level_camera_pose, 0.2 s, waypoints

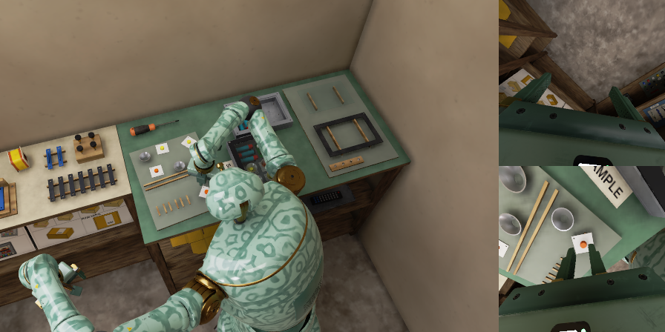R -96 1263 716, 0 100 1, 97 1 -26, 25. L -496 1258 320, 1 100 0, -56 1 -83, 110. Base. Camera 2138, 4 85 53, 100 -5 0
R476816429500600501597501474025 L376815330501600500444501417110 B500500500

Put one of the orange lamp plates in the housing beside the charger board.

R476816428500600500596500474025 L376815330501600501444501417110
